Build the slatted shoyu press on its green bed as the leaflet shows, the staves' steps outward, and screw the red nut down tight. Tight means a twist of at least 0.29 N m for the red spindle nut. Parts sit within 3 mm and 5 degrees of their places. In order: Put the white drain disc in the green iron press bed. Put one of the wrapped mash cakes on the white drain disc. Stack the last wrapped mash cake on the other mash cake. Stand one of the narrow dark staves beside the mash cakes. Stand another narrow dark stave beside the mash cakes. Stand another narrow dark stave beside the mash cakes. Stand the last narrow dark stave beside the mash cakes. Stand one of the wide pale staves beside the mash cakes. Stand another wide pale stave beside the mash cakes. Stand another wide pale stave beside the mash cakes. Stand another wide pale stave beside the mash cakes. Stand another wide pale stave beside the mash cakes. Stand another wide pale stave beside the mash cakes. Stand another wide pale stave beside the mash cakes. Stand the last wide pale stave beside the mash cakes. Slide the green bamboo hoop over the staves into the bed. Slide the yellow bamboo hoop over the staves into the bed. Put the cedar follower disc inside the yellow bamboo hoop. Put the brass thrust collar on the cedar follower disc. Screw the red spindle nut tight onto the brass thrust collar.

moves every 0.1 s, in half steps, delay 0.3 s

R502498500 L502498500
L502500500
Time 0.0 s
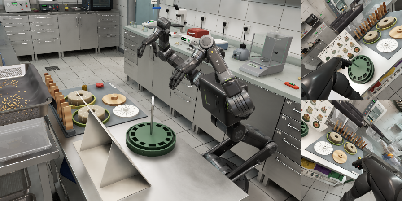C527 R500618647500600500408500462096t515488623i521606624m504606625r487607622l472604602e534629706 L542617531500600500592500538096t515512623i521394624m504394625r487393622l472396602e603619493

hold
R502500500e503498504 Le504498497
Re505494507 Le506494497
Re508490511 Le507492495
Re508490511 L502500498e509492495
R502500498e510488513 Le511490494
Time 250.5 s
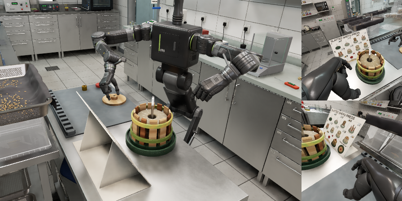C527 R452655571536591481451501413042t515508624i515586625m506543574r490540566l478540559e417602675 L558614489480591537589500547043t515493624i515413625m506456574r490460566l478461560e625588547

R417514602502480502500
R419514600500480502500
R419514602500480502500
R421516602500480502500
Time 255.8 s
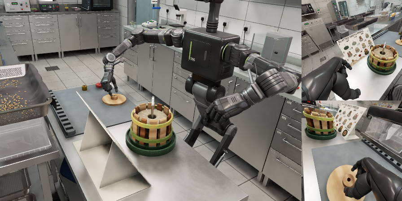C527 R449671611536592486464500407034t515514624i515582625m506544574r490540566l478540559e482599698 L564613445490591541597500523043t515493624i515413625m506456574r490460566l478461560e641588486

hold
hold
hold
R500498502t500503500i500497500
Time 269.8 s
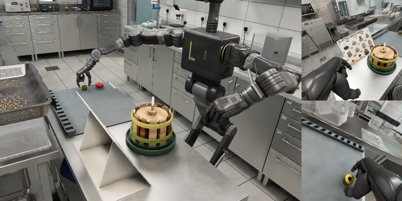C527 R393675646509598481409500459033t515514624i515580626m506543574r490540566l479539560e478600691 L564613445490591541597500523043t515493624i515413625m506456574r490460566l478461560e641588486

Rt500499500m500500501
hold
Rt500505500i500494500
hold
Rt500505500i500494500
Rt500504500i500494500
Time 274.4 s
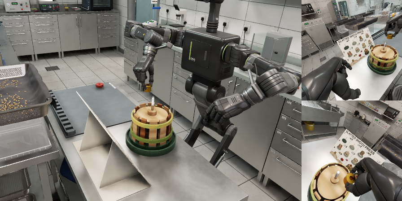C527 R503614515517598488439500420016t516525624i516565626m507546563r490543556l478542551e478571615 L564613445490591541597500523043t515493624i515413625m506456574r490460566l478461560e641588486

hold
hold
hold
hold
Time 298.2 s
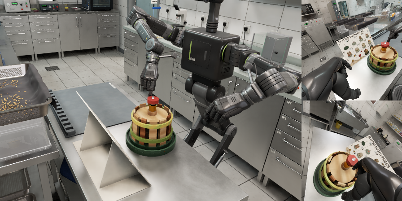C527 R508627526499600500484500401052t515499624i512589626m507544574r490540566l479539559e482554620 L564613445490591541597500523043t515493624i515413625m506456574r490460566l478461560e641588486

R517498463500490500500i502508499
R504500459500490500500i501511499
R486498459500492500500i500512498e508516473
R473498463500492500500i499511498e503520479
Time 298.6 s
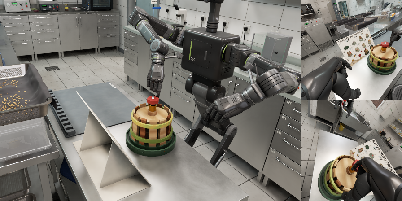C527 R515628523499600500491500400051t515499624i516586627m507544574r490540566l479539559e484555616 L564613445490591541597500523043t515493624i515413625m506456574r490460566l478461560e641588486

R460498473498492500500i499509498e496522488
R451496484498492500500i498505499
R450496501498492500500i497501500
R454496514500494500500i496497501
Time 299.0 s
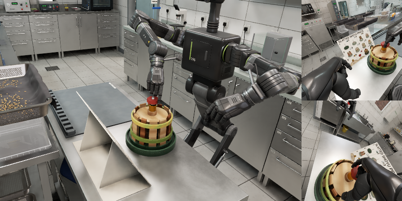C527 R513628515499600501498501400057t515499624i519597625m507544574r490540566l479539559e485558611 L564613445490590541597500523043t515493624i515413625m506456574r490460566l478461560e641588486

R459498528500494500500i496494501
R469498537500492500500i496491502
R484498545498492500500i498489502
R498498547500490500500i500488502
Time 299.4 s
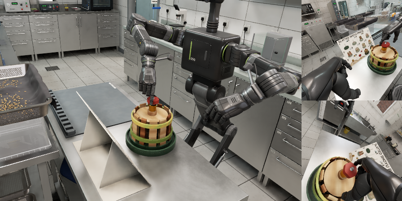C527 R504628514500600501503501400060t515499624i516604624m507544574r490540566l479539559e482563612 L564613445490591541597500523043t515493624i515413625m506456574r490460566l478461560e641588486

R514498544500490500500i502489502e492492527
R527498537500490500500i503491502
R537498521500490500500i503496501
R542498508500490500500i503500500
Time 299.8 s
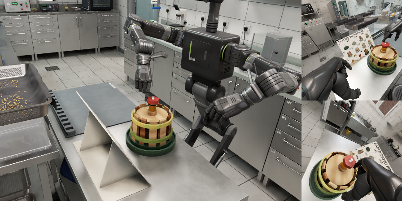C527 R500628522500600501508501400055t515499624i511595625m507544574r490540566l479539559e478564620 L563613445490591541597500523043t515493624i515413625m506456574r490460566l478461560e641588486

R542500494500490500500i503503500
R536500483500490500500i503506500
R526500470500490500500i502508499
R515500462500490500500i501510499
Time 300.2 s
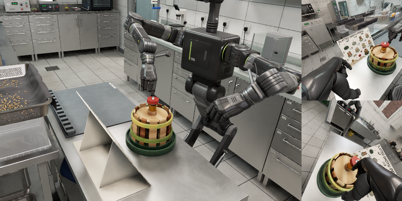C527 R507628526499600500514500401051t515499624i514586626m507544574r490540566l479539559e477562623 L564613445490591541597500523043t515493624i515413625m506456574r490460566l478461560e641588486

R500498458500490500500i499512498
R484498458500492500500i499512498
R469498464500492500500i499509498
R462498473498494500500i498505499e505520479
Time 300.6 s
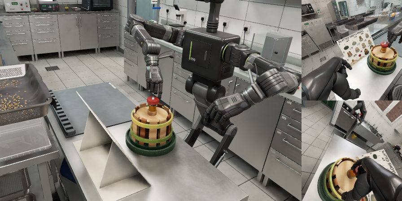C527 R512628520500600501521501402053t515499624i518589626m507544574r490540566l479539559e479564617 L564613445490591541597500523043t515493624i515413625m506456574r490460566l478461560e641588486

R470498488498496500500
R486496498i497498501
Ri497496501
Ri496494501
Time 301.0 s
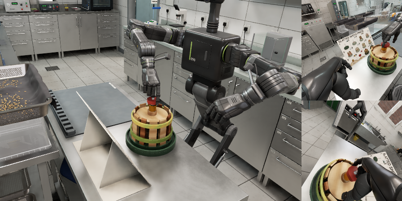C527 R507629513500600501527501404059t515499624i518601624m507544574r490540566l479539559e480570611 L564613445490591541597500523043t515493624i515413625m506456574r490460566l478461560e641588486

Ri496492501
R488498504500500500500i497491501
R471498506500496500500i498490501
R457496512500492500500i499490502
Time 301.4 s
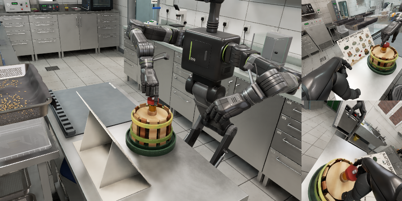C527 R507628513500600501528501404059t515499624i515601624m507544574r490540566l479539559e481570611 L564613445490591541597500523043t515493624i515413625m506456574r490460566l478461560e641588486

R455496524500490500500i500489502
R464496535498490500500i502488502
R480498543498488500500i503488502
R496498545500488500500
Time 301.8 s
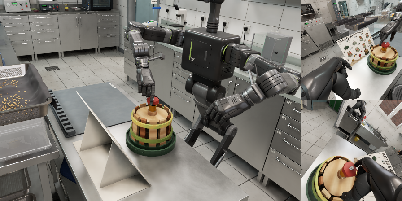C527 R501628513500600501531501405058t515499624i512599624m507544574r490540566l479539559e479572612 L564613445490590541597500523043t515493624i515413625m506456574r490460566l478461560e641588486

R512498543500488500500i503494501
R523498535500488500500i503498501e493496519
R532500526500488500500i503502500e497494508
R538500515502488500500i503505500
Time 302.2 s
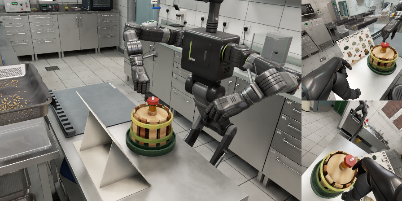C527 R497628521499600500537501407052t515499624i513588626m507544574r490540566l479539559e476575618 L564613445490591541597500523043t515493624i515413625m506456574r490460566l478461560e641588486

R539500503502488500500i502506500
R537498487500488498500i501507499
R531500476500488498500i500508499
R519500465500490500500i499510499
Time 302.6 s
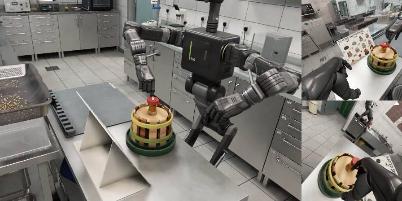C527 R503628525499600501544501410051t515499624i516586626m507544574r490540566l479539559e474574622 L564613445490590541597500523043t515493624i515413625m506456574r490460566l478461560e641588486

R506498457500490500500i499511498
R492498457500490500500i498509498
R476498459498490500500i498507498
R465498468498492500500i497503499
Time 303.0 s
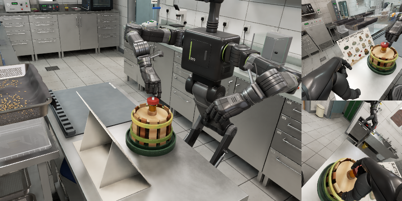C527 R508629520500600501552501414054t515499624i518591626m507544574r490540566l479539559e477576616 L564613445490591541597500523043t515493624i515413625m506456574r490460566l478461560e641588486

R457498480498492500500i497499500
R455498494500490500500i496496501e512508484
R455498508500490500500i496493501
R459496508500492502500i497491502
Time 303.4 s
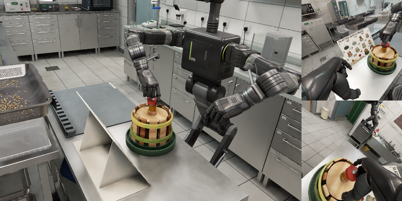C527 R504629512500600501558501419059t515499624i517602624m507544574r490540566l479539559e481580608 L564613445490590541597500523043t515493624i515413625m506456574r490460566l478461560e641588486

R465498495i499489502
R491498481i501490502
R531498476i502496501
R556498482i502501500
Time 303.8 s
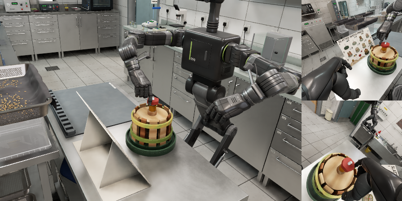C527 R496629511499600501563501422057t515499624i512599624m507544574r490540566l479539559e482582605 L564613445490591541597500523043t515493624i515413625m506456574r490460566l478461560e641588486

R558496496
R545496508i501502500
R534496511e497488508
R524496511
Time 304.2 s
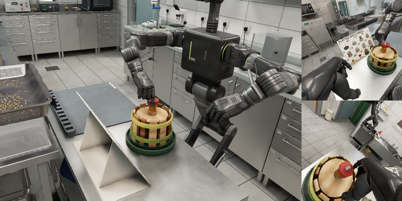C527 R501629506499600501563501422054t515499624i514593625m507544574r490540566l479539559e486582601 L564613445490590541597500523043t515493624i515413625m506456574r490460566l478461560e641588486

R513496506
hold
hold
hold
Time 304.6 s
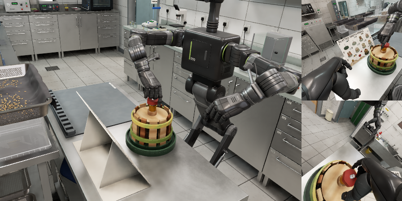C527 R508629508499600501563501422055t515499624i515594626m507544574r490540566l479539559e485580602 L564613445490591541597500523043t515493624i515413625m506456574r490460566l478461560e641588486

hold
hold
R500498502498510498500t500506500i500496500
R500498502498518498500
R498496502498526498500t500505500i500496500
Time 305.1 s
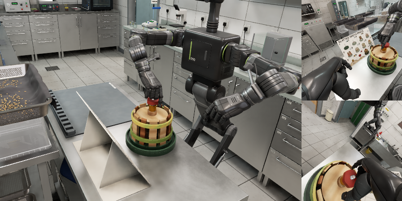C527 R508629508499600501563501422055t515499624i515594626m507544574r490540566l479539559e485580602 L564613445490590541597500523043t515493624i515413625m506456574r490460566l478461560e641588486

R498496502500528500500t500505500i500496500
R500496502500526500500t500505500i500496500
R500496502498522500500t500505500i500496500
R500496502498514500500t500504500i500496500
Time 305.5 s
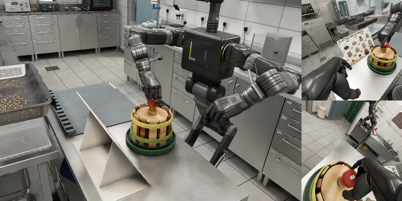C527 R508629508500600500552500415047t515505624i515590626m507544574r490540566l479539559e483579604 L564613445490591541597500523043t515493624i515413625m506456574r490460566l478461560e641588486

Rt500504500i500496500
Rt500504500i500496500
Ri500495500
Rt500503500i500495500
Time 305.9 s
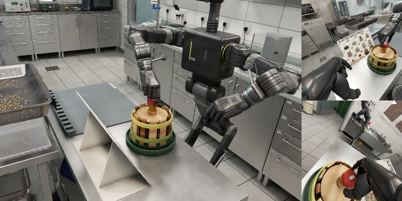C527 R508628507500600500541499409040t515510624i515585626m507544574r490540566l479539559e483576606 L564613445490591541597500523043t515493624i515413625m506456574r490460566l478461560e641588486

Rt500503500i500495500
R501498504t500499500i500499500
Rt501511499i501488498m500500499r500500499l500500499
Rt502524496i502476495m500500497r500500497l500500497
Rt503533492i504468491l501500497
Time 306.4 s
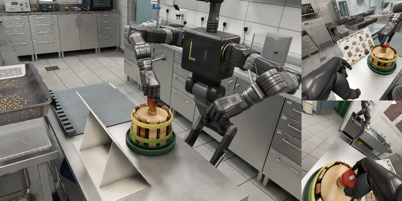C527 R508628507500600500541500409033t515514624i515579626m507544574r490540566l479539559e483576606 L564613445490591541597500523043t515493624i515413625m506456574r490460566l478461560e641588486

Rm500500497r500500497
R501498504500508500500t503534491i504467490m500500497r500500497l501501497
R501498504500518500500t503533491m500500497e504478501
R503498504500526500500m500500497r500500497l500500498
R501498504500530500500t505533491m500500497r500500497l500500498
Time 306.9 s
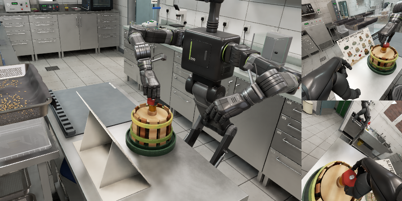C527 R508628507500600500540500408029t515516624i517577625m507544570r490540562l479539556e483576606 L564613445490591541597500523043t515493624i515413625m506456574r490460566l478461560e641588486

R501498504500530500500
R500498502500530500500m500500497r500501498l500501498
R500498502500530500500
R501498504500530500500e518460496
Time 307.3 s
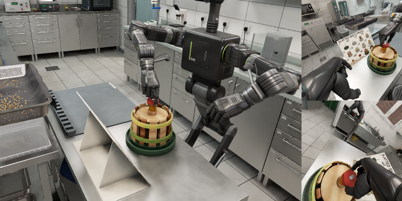C527 R508628507500600500523500403029t513517624i518577625m507544566r491540559l479540553e483571607 L564613445490591541597500523043t515493624i515413625m506456574r490460566l478461560e641588486

R501498504500530500500t507533491m500501498r499501499l500501499
R500498502500530500500
R500498502500530500500
R500498502500532500500t508534491i501467490r500502499l500501500
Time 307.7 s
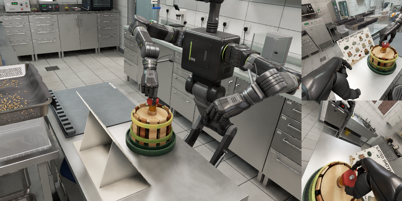C527 R508628507500600500503500400029t513517624i518577625m507544564r491541557l479540552e485564607 L564613445490591541597500523043t515493624i515413625m506456574r490460566l478461560e641588486

R500498502500532500500
R500498502500532500500
R501498504500530500500e516492486
R500498502500532500500
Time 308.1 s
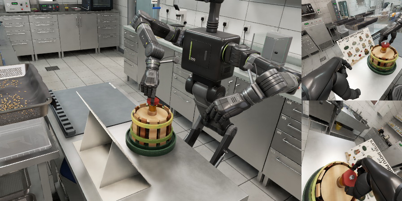C527 R508628507501600500482500402030t514516624i516577625m507545562r490543556l478542551e489558605 L564613445490591541597500523043t515493624i515413625m506456574r490460566l478461560e641588486

R500498502500532500500
R501496504500532502500t509534490
R499496504498528502500e516496484
R498498502498520500500
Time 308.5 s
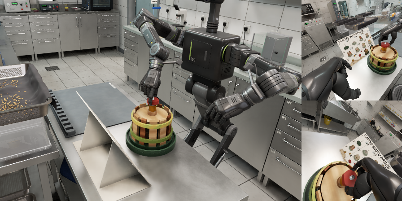C527 R508628507501600500462500407030t513516624i515577625m507545562r490543556l478542551e492555603 L564613445490591541597500523043t515493624i515413625m506456574r490460566l478461560e641588486

R498498502500514500500
R501496504500512500500e505508489
R501496504500512500500t512535490
R499498504500514500500e501510492
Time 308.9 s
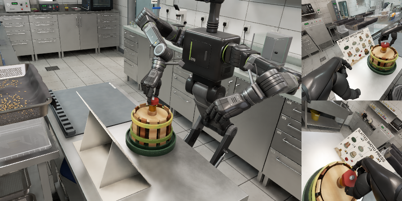C527 R508628507500600499449500414030t512516624i516576625m507545562r490543556l478542551e495554601 L564613445490591541597500523043t515493624i515413625m506456574r490460566l478461560e641588486

R500496502500514500500
R500498502500512500500e505510489
R500498502500512500500
R500496502500512500500e503510492
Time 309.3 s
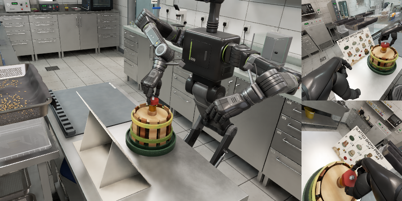C527 R508628507500600500442500418030t514516624i516576625m507545562r490543556l478542551e495555600 L564613445490591541597500523043t515493624i515413625m506456574r490460566l478461560e641588486

R501496504500514500500
R501498504500514500500e503512490
R501498504500500500500t514535490e502502498
hold
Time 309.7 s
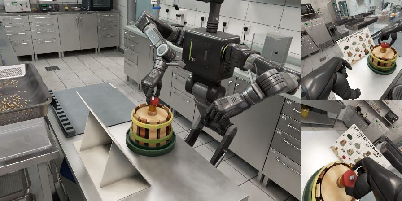C527 R508628507500600500438500422030t512516624i516576625m507545562r490543556l478542551e495557599 L564613445490591541597500523043t515493624i515413625m506456574r490460566l478461560e641588486

hold
R500498502500502500500
hold
Rt512530492i502472492
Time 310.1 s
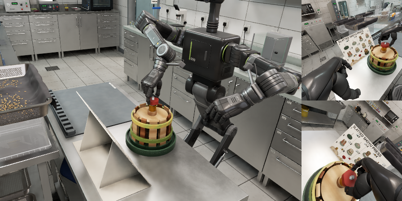C527 R508628507501600500438500421030t513516624i516576625m507545562r490543556l478542551e495557599 L564613445490591541597500523043t515493624i515413625m506456574r490460566l478461560e641588486

R500496502t505513498i500488498
Rt500499500i500501500e499508496
R503494504t500499500e495514497
R501494504t501499500i500502500e494518497 L501496504
R501494504t501499500i500502500
R501494504t501496500i500504500m500500501
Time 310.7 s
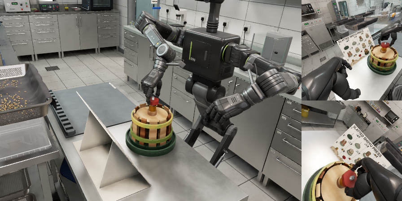C527 R508628507501600500438500422033t512513624i516578625m507545562r490543556l478542551e494558599 L564613445490590541597500523043t515493624i515413625m506456574r490460566l478461560e641588486

R501484504t502491500i500510500m500499505r500499502l500500503
R501472504t502490500i499511500m500499506r500498506l501498505
R504448518t501494500i499507500m500500506r500499504l501497506
R511426537t501498500i499502500m500500506r500498506l500499503
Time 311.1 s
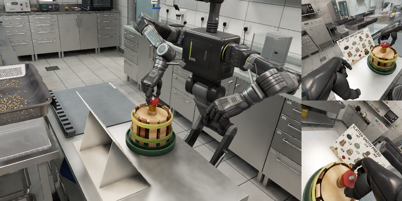C527 R508627507501600500437500422038t513510624i516582625m507545563r490543556l478542551e493560599 L564613445490591541597500523043t515493624i515413625m506456574r490460566l478461560e641588486

R522428572m500499505r500499505l500500502e489446552
R533452605r500498503l501499502e483444569
R537470624m500500502r500500502l501499503e480452577
R540476626l500500501e482460577
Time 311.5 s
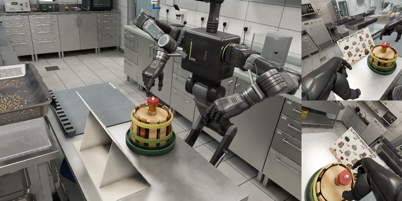C527 R509616512500600500437500422050t515503624i515591625m507544571r490541563l478540557e493555603 L564613445490590541597500523043t515493624i515413625m506456574r490460566l478461560e641588486

R537476620l500500501e486464575
R536478614e491468570
R528484589
R520490560
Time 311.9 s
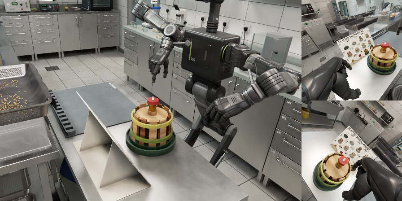C527 R516610536500600499437499422049t515503624i515590626m507544574r490540566l479539559e488545619 L564612445490591541597500523043t515493624i515413625m506456574r490460566l478461560e641588486

R510496531
R504498514
hold
hold
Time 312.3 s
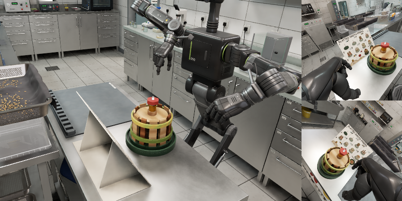C527 R521607551500600499437499422049t515503624i515590626m507544574r490540566l479539560e486540630 L564613445490591541597500523043t515493624i515413625m506456574r490460566l478461560e641588486

hold
hold
hold
hold
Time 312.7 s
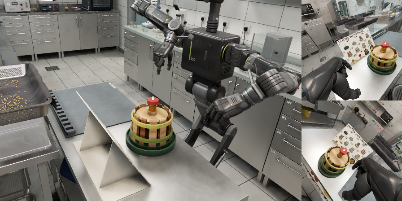C527 R521607552501600500437500422049t515503624i515590626m507544574r490540566l479539560e486540631 L564613445490590541597500523043t515493624i515413625m506456574r490460566l478461560e641588486

hold
hold
hold
hold
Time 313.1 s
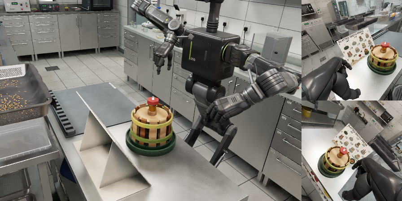C527 R521607552501600500437500422049t515503624i515590626m507544574r490540566l479539560e486540631 L564613445490591541597500523043t515493624i515413625m506456574r490460566l478461560e641588486

hold
hold
hold
hold
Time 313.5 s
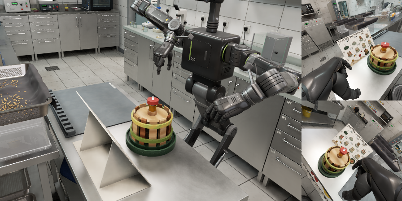C527 R521607552501600500437500422049t515503624i515590626m507544574r490540566l479539560e486540631 L564613445490591541597500523043t515493624i515413625m506456574r490460566l478461560e641588486

done
